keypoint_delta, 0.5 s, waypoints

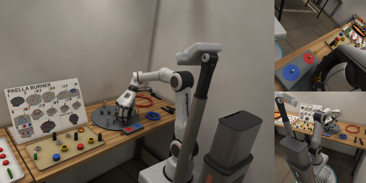R 12 719 1210, 1 100 0, -51 0 -86, 11, tips 21 50 176, 34 85 178, 8 80 177, -14 57 90, -30 56 81. Base. Camera 760, 5 39 92, 99 -12 0

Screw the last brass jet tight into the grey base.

R502500500498499487499499514t505531488i496481494m499488494r500501492l500502494 B500500500
